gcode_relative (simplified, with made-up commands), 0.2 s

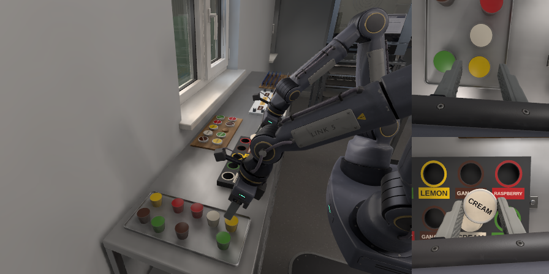R 463 -131 79, 42 4 -91, 9 -100 0, 46. L 450 285 87, 34 0 -94, 0 -100 0, 49. Base. Camera 335 729 556, 33 -81 -49, -93 -37 -3

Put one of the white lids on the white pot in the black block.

T1 G91 G1 X-16.4 Y11.3 Z-0.2 A-0.1 B-0.1 C-3.0 S43.8
T2 G91 G1 X1.0 Y36.9 Z0.5
